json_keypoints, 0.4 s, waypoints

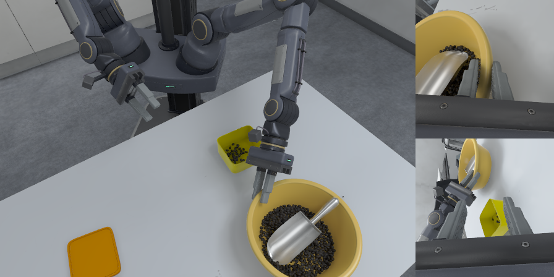R 505 128 199, 49 78 -39, 8 -49 -87, 48. L 639 444 86, 81 -9 -57, -43 -75 -50, 16. Camera 1002 393 778, -59 -13 -79, -20 98 -1
{"right": {"points": [446.1, 34.2, 245.7, 502.1, 144.4, 228.9, 507.8, 111.3, 169.5]}, "left": {"points": [541.7, 454.4, 154.4, 631.6, 430.6, 76.5, 647.3, 457.7, 94.7]}}

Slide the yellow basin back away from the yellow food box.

{"right": {"points": [446.0, 34.2, 245.7, 502.0, 144.4, 229.0, 507.8, 111.3, 169.6]}, "left": {"points": [541.4, 453.9, 154.2, 624.3, 418.0, 68.2, 653.8, 469.1, 102.4]}}
